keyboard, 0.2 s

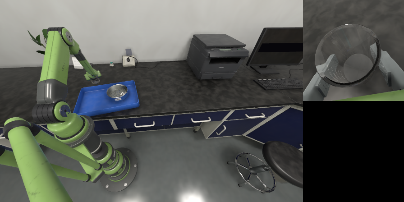R -519 525 773, -46 60 65, 82 0 57, 71. Camera 1386, 0 73 68, 100 0 0

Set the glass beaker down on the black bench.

> f1 z33
